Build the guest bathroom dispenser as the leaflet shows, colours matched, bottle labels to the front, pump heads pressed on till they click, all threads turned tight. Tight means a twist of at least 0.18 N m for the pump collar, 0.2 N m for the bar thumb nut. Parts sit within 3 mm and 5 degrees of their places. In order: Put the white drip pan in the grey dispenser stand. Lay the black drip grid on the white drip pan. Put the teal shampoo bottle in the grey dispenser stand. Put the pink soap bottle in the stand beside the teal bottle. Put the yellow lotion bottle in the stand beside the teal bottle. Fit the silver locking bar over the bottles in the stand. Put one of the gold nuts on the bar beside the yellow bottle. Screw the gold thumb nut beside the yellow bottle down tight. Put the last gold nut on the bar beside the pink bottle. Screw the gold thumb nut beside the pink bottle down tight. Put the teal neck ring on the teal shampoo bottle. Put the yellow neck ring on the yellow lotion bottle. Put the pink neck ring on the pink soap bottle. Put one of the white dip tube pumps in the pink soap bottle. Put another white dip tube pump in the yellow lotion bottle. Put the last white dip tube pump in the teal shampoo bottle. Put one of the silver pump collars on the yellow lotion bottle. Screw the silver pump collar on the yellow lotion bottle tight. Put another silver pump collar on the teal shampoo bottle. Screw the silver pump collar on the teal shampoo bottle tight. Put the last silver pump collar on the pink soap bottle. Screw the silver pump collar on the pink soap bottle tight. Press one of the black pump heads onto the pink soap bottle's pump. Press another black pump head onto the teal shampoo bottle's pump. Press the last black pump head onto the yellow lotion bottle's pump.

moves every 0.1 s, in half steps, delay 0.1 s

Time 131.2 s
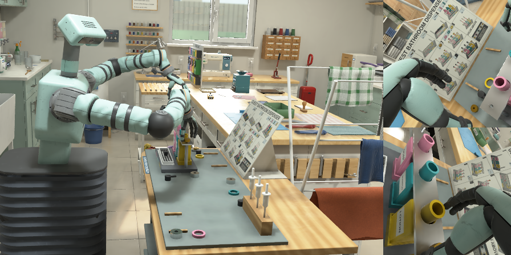C514 R503617697500600500551500586069t514496604i520578605m505578605e477583605 L489587755500600500402500518060t513497605i520424606m506424605e408560803

R514498510500480500500t498508501
R516498499500482500500t496507501
R516498489t493505500
R517498481t491501500
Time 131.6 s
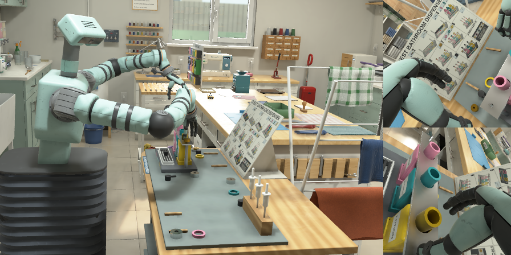C514 R505617700500600500538500593062t519504605i520578605m505578605e477583608 L488587756500600500402500518060t513497605i520424606m506424605e408560803

R512498474t491497499
R503498469t491493499
R491500471t494488499
R482500477t498485499
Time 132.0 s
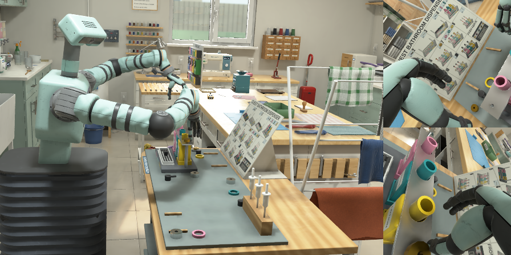C514 R508617697500600500537500593053t510512605i520578605m505578605e477584605 L489587756500600500402500518060t513497605i520424606m506424605e408560803

R475498484t502485499
R473496495t505489499
R475496506t507493499
R482498513t506498500
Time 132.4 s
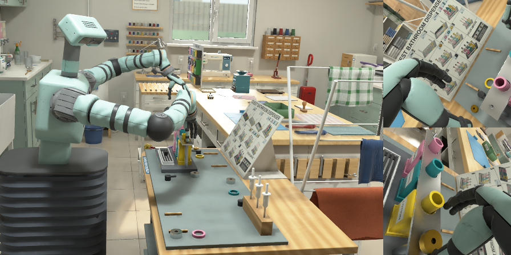C514 R504617693500600500536500593069t507497604i520578605m505578605e476584601 L489587755500600500402500519060t513497605i520424606m506424605e407560803

R489498518t505501500
R497498519t502505501
R505496517t500506501
R513496514t499507501
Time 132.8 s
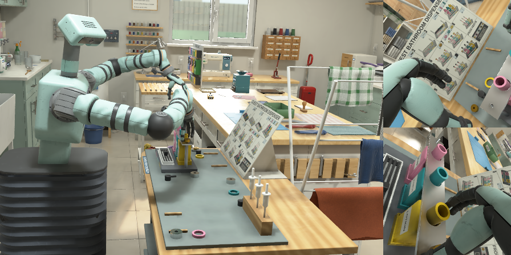C514 R501617697500600500537500593071t514495603i520578605m505578605e477584604 L489587755500600500402500518060t513497605i520424606m506424605e408560803

R518498509t497507501
R522498500t495507501
R525498490t492506501
R521498480t489504500
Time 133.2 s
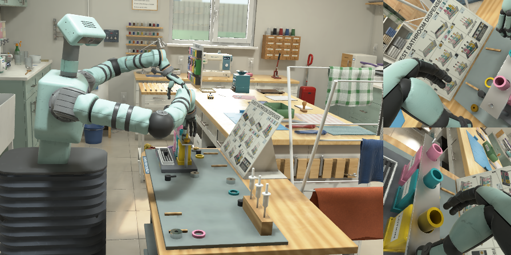C514 R504617700500600500537500593065t520501605i520578605m505578605e477583608 L488587755500600500402500518060t513497605i520424606m506424605e408560803

R514498473t488499499
R503500469t489494499
R491500469t492490499
R481498475t497487499
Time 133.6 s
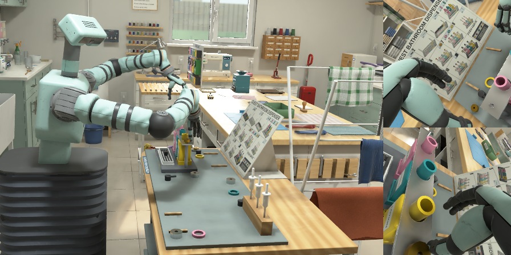C514 R508617697500600500537500593054t509512605i520578605m505578605e477583605 L489587756500600500402500518060t513497605i520424606m506424605e408560803

R475496486t502487499
R475496496t505490499
R484498501t506495500
Rt506499500
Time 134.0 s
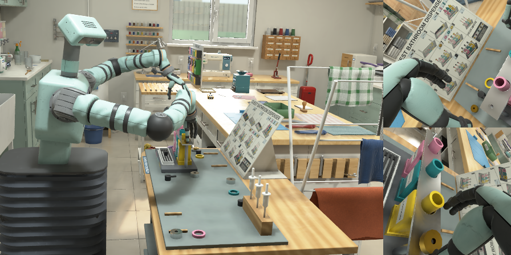C514 R504617693500600500537500593068t506497603i520578605m505578605e476584601 L489587755500600500402500518060t513497605i520424606m506424605e407560803

R500498498t504503501
Rt503504501
Rt502505501
Rt502505501
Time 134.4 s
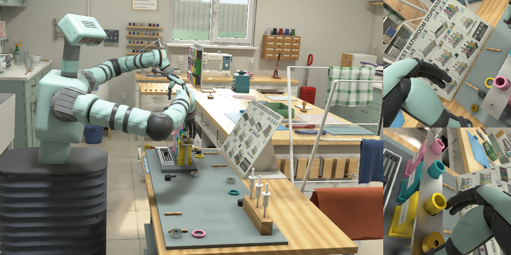C514 R503617693500600500537500593069t512497604i520578605m505578605e476584601 L489587755500600500402500518060t513497605i520424606m506424605e408560803

R494496503t501505501
R488498510t501505501
R485498517t502506501
R490496522t503507501
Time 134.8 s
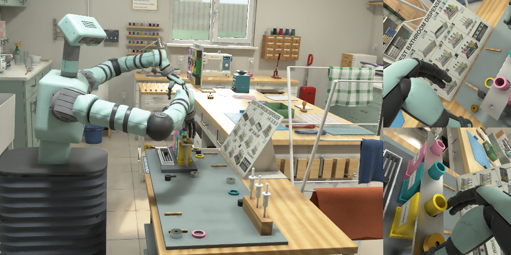C514 R502617694500600500537500593069t511497604i520578605m505578605e476584602 L489587755500600500402500518060t513497605i520424606m506424605e408560803

R500496524t502508501
R510496521t501509500
R517498513t498508500
R521498504
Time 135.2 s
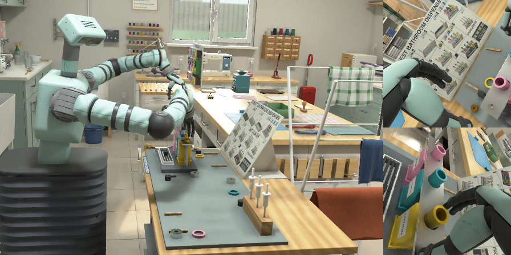C514 R502617699500600500537500593065t516500605i520578605m505578605e477583606 L488587755500600500402500518060t513497605i520424606m506424605e408560803

R521496494t494503500
R520496484t493501500
R514498477t492498500
R506498475t492494500
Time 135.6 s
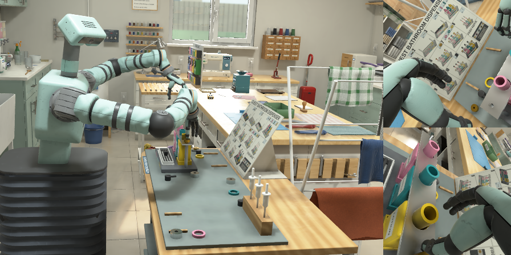C514 R506617699500600500537500593056t517509605i520578605m505578605e477583607 L489587756500600500402500518060t513497605i520424606m506424605e408560803

R495498472t493490499
R487498474t497487499
R478498481t501485499
R474498490t504486499
